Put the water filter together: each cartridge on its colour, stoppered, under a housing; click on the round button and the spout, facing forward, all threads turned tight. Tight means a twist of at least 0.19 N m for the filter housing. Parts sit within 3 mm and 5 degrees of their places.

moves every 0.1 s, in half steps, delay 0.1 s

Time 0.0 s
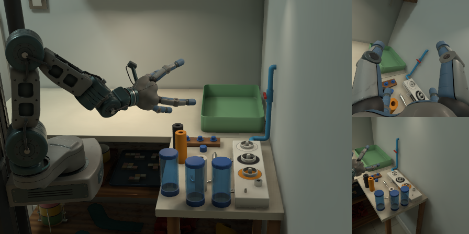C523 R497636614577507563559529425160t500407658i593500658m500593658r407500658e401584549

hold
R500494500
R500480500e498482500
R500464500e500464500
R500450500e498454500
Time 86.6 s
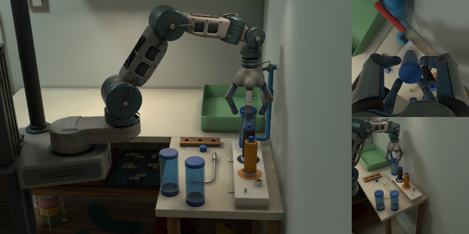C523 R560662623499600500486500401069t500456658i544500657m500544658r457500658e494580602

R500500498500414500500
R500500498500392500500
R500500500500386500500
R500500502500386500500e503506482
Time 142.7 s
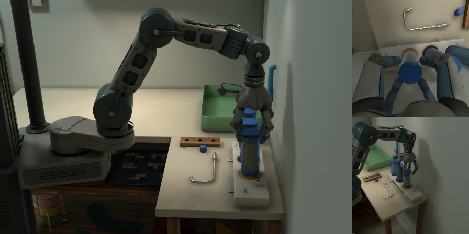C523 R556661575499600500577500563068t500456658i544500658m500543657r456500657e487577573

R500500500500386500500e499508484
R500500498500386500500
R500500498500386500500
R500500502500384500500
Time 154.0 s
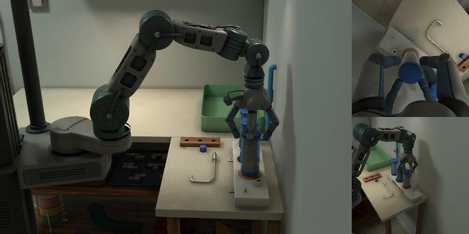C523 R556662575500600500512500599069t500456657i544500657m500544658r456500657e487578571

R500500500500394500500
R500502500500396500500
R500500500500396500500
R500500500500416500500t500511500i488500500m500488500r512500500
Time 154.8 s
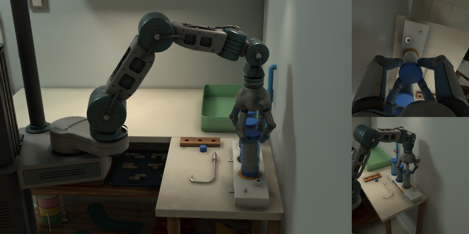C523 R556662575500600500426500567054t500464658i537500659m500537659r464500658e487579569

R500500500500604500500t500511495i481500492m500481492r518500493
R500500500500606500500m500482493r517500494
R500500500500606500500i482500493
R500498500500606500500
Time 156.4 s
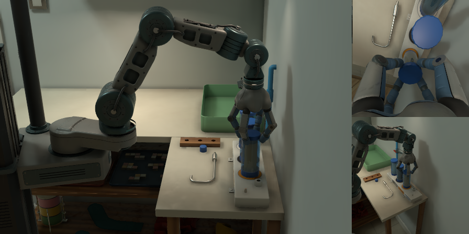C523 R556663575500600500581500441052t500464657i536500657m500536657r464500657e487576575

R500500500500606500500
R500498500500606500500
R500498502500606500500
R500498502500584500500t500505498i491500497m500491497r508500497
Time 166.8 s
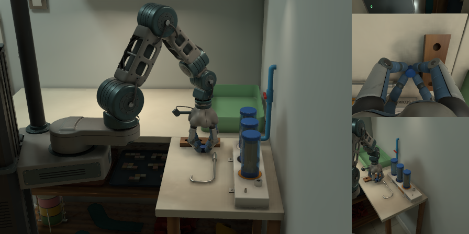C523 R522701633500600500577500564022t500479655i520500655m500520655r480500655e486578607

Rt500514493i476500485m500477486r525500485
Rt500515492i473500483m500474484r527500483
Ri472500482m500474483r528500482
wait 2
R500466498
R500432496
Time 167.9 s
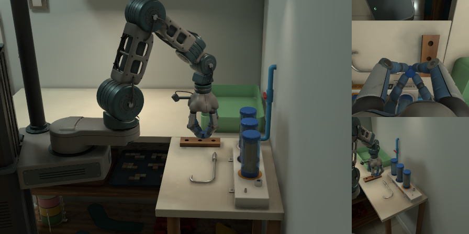C523 R522683630500600500577500564019t500481654i519500654m500519654r481500655e476572598

R503424424500482500500
R502444412500468500500
R502468400498460500500
R505484389498460500500
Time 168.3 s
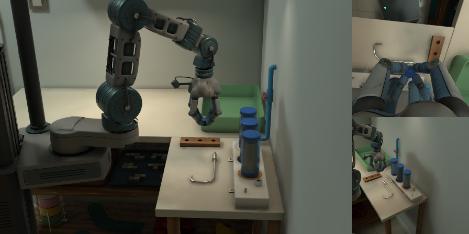C523 R523666616501600501568499573019t500481654i519500654m500519654r481500655e466568585

R515494387498462500500
R525498386498466500500
R537500389498468500500
R545502393500468500500
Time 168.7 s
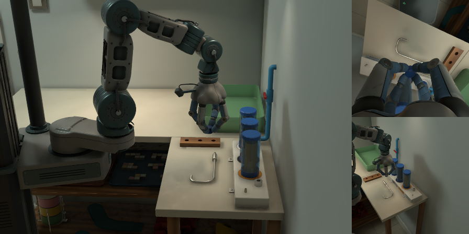C523 R525664592501600500546500589019t500481654i519500654m500519654r481500655e462568574

R552502397500470500500
R556500398498470500500
R560500400498468498500
R560502400498468498500
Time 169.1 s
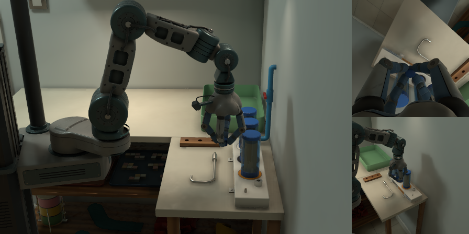C523 R536664570500600500525500597019t500481654i519500654m500519654r481500655e470570567

R556516406498470498500
R549536421500474498500
R531566452500484498500
R513586481
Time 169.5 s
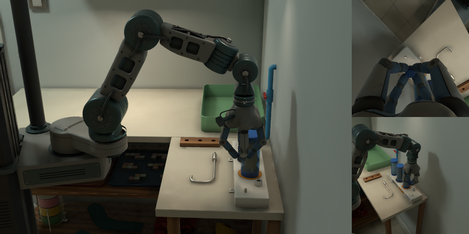C523 R547668551500600500503500600019t500481654i519500654m500519654r481500655e481576559

R502574500
R500546504
R498520502
hold
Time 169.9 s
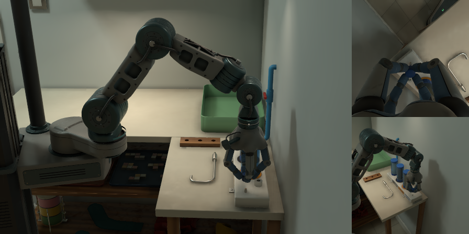C523 R549682548500600500501500600019t500481654i519500654m500519654r481500655e487581557

hold
hold
R500502500t500518490i468500477m500469479r533500477
R502506500498500502500i467500476m500468478r534500476
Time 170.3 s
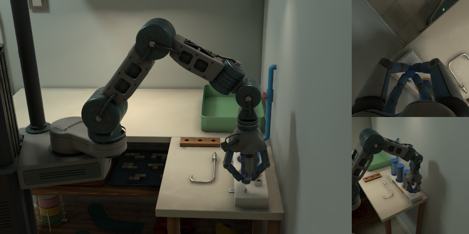C523 R549683548501600500501500600019t500481654i519500654m500519654r481500655e487581557

R502510502498500504500i466500476
R500512502m500468477r534500475
R498512500
R498512500e502508494
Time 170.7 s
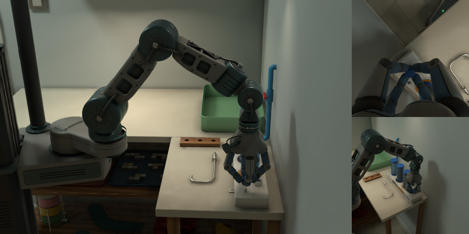C523 R549685548499600499501501600019t500481654i519500654m500519654r481500655e489582558

R500512500
R500512500
R500512500
R500512500
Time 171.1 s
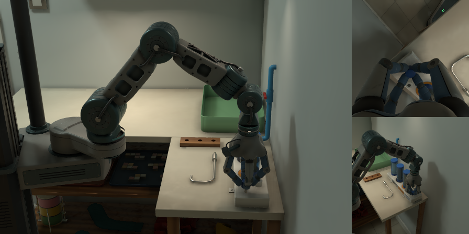C523 R549688548499600499501501600019t500481654i519500654m500519654r481500655e489583557

R500512500
R500512500
R500510500
R500510500
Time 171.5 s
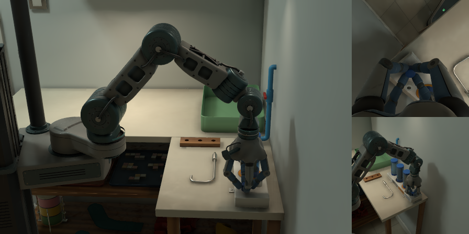C523 R549690548499600499501501600019t500481654i519500654m500519654r481500655e491584557

R500512500
R500512500
R500512500
R500510500
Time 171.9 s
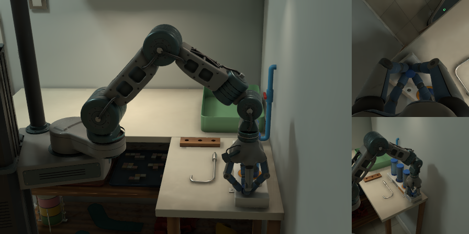C523 R549692548499600499501501600019t500481654i519500654m500519654r481500654e492585557

R500500500
hold
hold
hold
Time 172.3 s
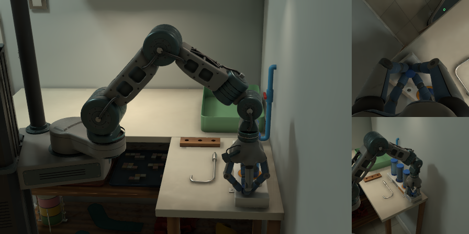C523 R549692548499600499501501600019t500481654i519500654m500519654r481500654e491585557

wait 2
R500502500t500522487i462500470m500464472r538500470
R500508500t500525485i459500465m500461468r541500465
R500512500t500525484i458500464m500460467r542500464
R500518500
R500524500
R500528500t500526482i459500466r541500465
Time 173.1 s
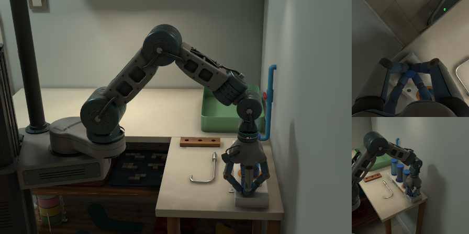C523 R549692548499600499501501600018t500481654i519500654m500518654r481500654e492585557

R500530500
R500532500
R500534500
hold
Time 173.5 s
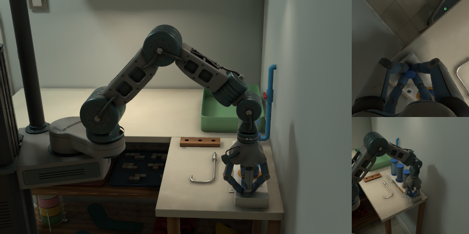C523 R549693548500600499501501600018t500481653i519500654m500518653r482500654e492585557

R500536500
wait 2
R502504500
R500502500
R500500500
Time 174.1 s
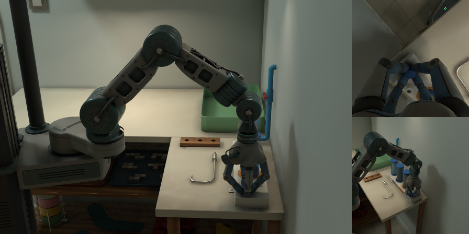C523 R549693548499600499501501600018t500481653i519500654m500518653r482500653e492585557

R498494500
R500492500
hold
hold
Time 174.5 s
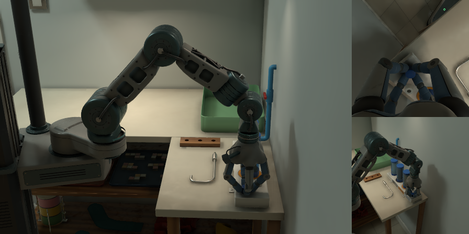C523 R549693548499600499501501600018t500481653i519500654m500518654r482500654e492585557

R500494500t500514493i476500486m500477486r523500486
Rt500501500i501500500m500501500r500500499
R500496500t500498500i502500500m500502500r498500500
Rt500498500i502500500m500502500r498500500
Rt500499499
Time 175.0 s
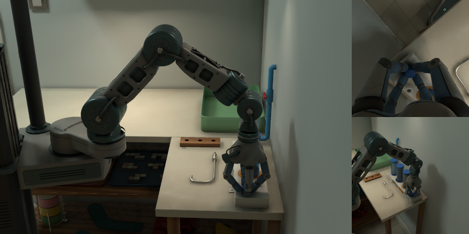C523 R549692548499600499501501600023t500479654i521500655m500521654r479500655e492585557

Ri500500499r500500499
hold
R498488500
R498466500
R482456507500510500500t500493504i507500503m500508503r492500503
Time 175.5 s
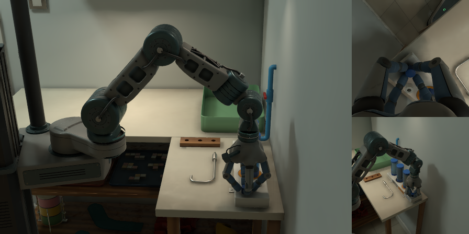C523 R549691548499600499501501600025t500478653i522500654m500522654r478500654e491584557

R453462519500524500500
R424478531500534500500t500494503i503500502m500502502r497500502
R408490538500538500500t500503499i492500497m500491497r508500498
R402498540500538500500t500502500i497500499m500497499r502500500
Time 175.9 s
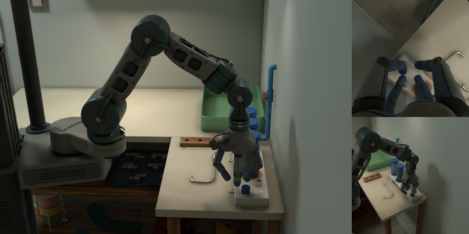C523 R540684552500600499515501599037t500471657i528500657m500528657r472500656e482577559

R401500544500538502500t500509497i488500495m500488495r511500495
R409500548500538502500t500499501i501500501m500501501r499500501
R425500553500538502500t500504498i492500497m500492497r508500497
R452502557502538500500t500498501i504500502m500504502r496500502
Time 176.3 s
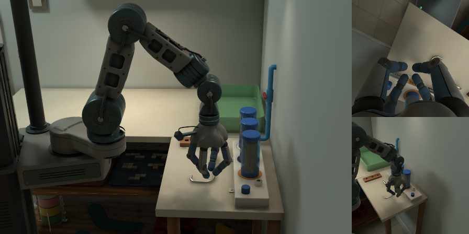C523 R520684561500600499542501591022t500477655i519500654m500519654r480500654e467570563

R482500561502538500500t500505498i495500498m500494498r506500498
R506510556500538502500t500497501i504500502m500504502r497500502
R519526547500536502500t500505498i492500497m500492497r508500497
R520538531502530500500t500498501i502500501m500502501r498500501
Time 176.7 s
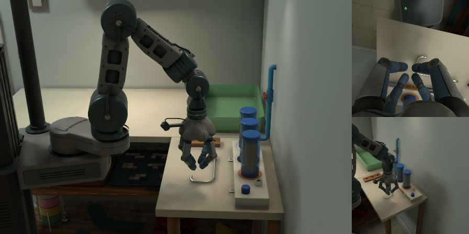C523 R515684573500600499565501576020t500478655i518500654m500517654r482500654e463569568

R511538513502520500500t500506498i492500496m500491496r509500496
R502526502500510500500t500497503i508500504m500509504r492500504
R500512500t500500501i499500500m500500501r501500500
Rt500496502i509500504m500510504r491500504
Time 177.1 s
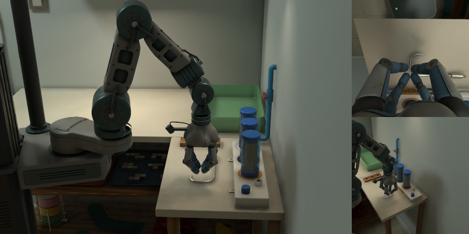C523 R517691577499600500577501564015t500480655i515500653m500514653r485500653e472571572

Ri506500503
Rt500498501
R500504498
R498528500500502500500
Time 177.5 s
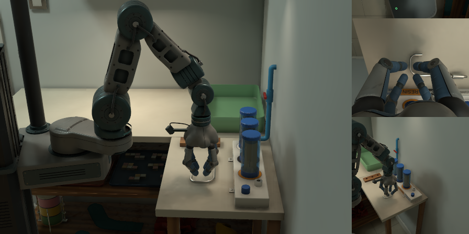C523 R517692577500600500577501564028t500476657i523500657m500523657r477500657e472571572

R498552500500502498500
R498548500
R500528500
R500516500
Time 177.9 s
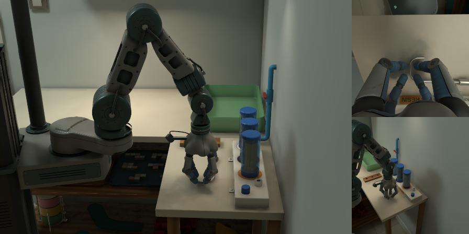C523 R517700577500600499577500563029t500476657i524500658m500524657r476500657e479573573

R500512500
hold
hold
R502506500i502500501
R502504500t500504501i496500501m500496501r504500501
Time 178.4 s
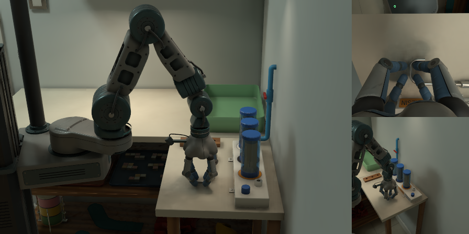C523 R517701577500600500577500564029t500476657i523500657m500524657r476500657e480574573

hold
Rt500505500i495500500m500495500r505500500
Rt500506497i492500496m500492496r509500496
Rt500515492i477500487m500477487r523500487
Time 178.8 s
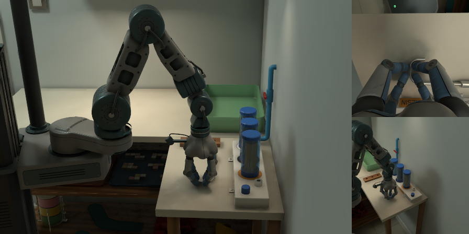C523 R517701577500600500577500563020t500481657i519500657m500520657r481500658e480574573

Rt500520489i470500481m500470481r530500481
R498500500t500512494i482500490m500482490r518500489
Ri482500490m500482490r518500490
R500498500t500511494i481500488m500481488r519500488
Rm500480487r520500487
Rt500512493i479500486m500479486r521500486
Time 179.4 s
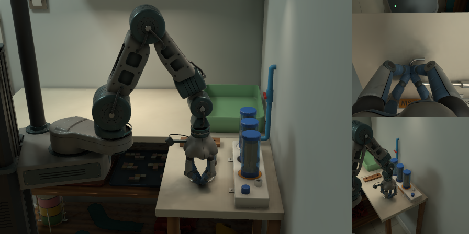C523 R517701577500600500577500563005t500488654i511500654m500512654r489500654e480574573

R500500500
Rt500513492i478500485m500477485r523500485
Rt500514492i477500484m500476484r524500484
Rt500515491i476500483m500475483r525500483
Ri475500482m500474482r526500482
R500488498t500516490i474500481m500473481r527500481
R500466496500498498500t500517489i473500480m500473480r527500480
R501448482496492492500i472500479m500472479r528500479
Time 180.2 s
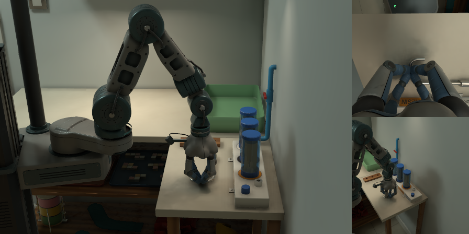C523 R517700577501600499577500564004t500488654i511500654m500511654r489500654e480574573

R503442460491484483500t500517488i471500478m500471478r529500478e420478469
R507442445486478475500e411482457
R506442439484476473500t500519487i470500476m500470476r530500476e411484455
R509442445482476475500i469500475m500469475r531500475e417488459
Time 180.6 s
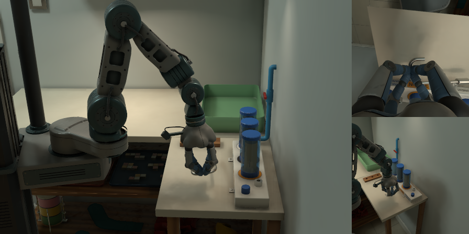C523 R518688568515599493568495573003t500489653i511500654m500511654r489500654e464569567

R513444449482478475500e425494461
R515444449480478475500e432496464
R517446453478478475500e440498468
R519448459478478475500e450498473
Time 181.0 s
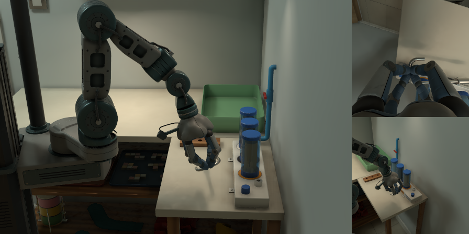C523 R522676557534593484554494584003t500489653i511500654m500511654r489500654e448568559

R522450461477478477500e458500477
R522450465475480478500e465500480
R522454471475480478500
R524456472475480478500
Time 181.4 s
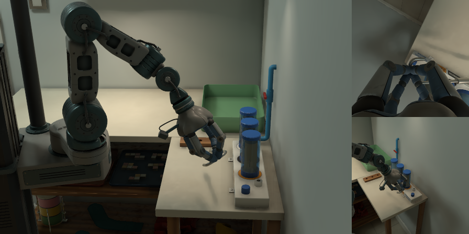C523 R526665549552582476540502592003t500489653i511500654m500511654r489500654e439567554

R527456476473482478500
R527458478471484478500
R527460484471484478500e498504504
R527464488471484480500e508502507
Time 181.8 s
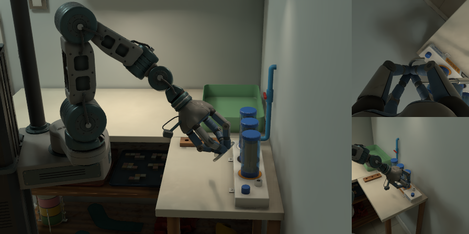C523 R532655543567567468529515594003t500489653i511500654m500511654r489500654e436567553

R528468492471486480500e519502511
R526470494469488480500
R528472498467488480500
R530474504467490480500e528520532
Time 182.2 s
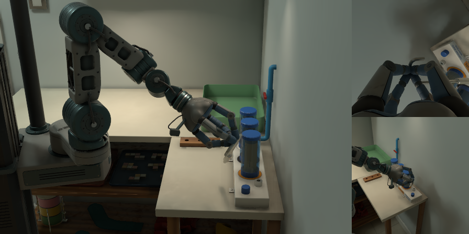C523 R538648542579549463523533592003t500489653i511500654m500511654r489500654e439568555

R528478506467492480500
R520484507467492480500
R527490516465492480500
R527494518465494480500
